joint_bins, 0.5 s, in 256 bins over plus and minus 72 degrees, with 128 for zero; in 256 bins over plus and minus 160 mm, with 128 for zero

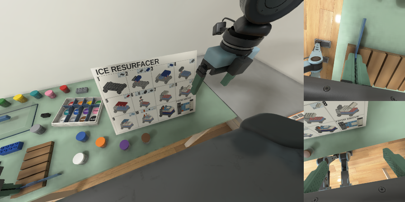R joints 16 131 29 131 126 -72 51, 366 -280 244, 0 0 -100, 0 -100 0, 110. L joints 79 96 -66 135 -100 75 -48, 319 416 35, 0 0 -100, 100 2 0, 2. Torso joints 345. Base. Camera 205 -24 477, 57 -20 -80, -33 -95 0

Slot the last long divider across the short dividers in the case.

128 128 128 128 128 128 128 255 137 119 144 125 141 150 128 1 128 128 128 128
